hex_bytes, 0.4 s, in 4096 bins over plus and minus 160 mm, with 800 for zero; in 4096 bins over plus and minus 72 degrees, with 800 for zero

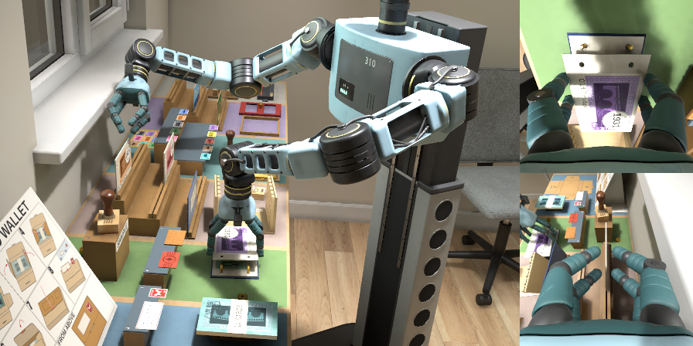R -299 556 1428, -3 58 -81, -100 0 3, 15, tips 19 -15 131, 19 16 131, -19 15 131, -19 -15 131. L -14 754 1206, 0 100 0, -100 0 -3, 97, tips 19 57 132, 19 -57 133, -19 -57 133, -19 57 133. Base. Camera 795, 2 42 90, 100 -6 0

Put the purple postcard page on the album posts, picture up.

6C97F48E9800800800DEE8008008008008008008008008008008008008CE80181D7F37F6811430800800800800800800800800800800800800800800800
